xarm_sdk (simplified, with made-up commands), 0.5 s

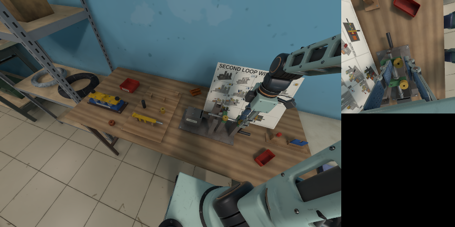R 411 -49 154, 0 -1 -100, -100 -4 0, 36. Base. Camera -10 160 641, 56 21 -80, 34 -94 0
arm.set_servo_cartesian([411.2, -48.9, 154.4, 180.0, -0.3, -87.9])
arm.set_gripper_position(223)
base.move(0.0, 0.0, 0.0)

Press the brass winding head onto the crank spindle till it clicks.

arm.set_servo_cartesian([429.4, -18.4, 192.6, 183.4, -0.7, -82.0])
base.move(-0.1, 0.0, 0.0)
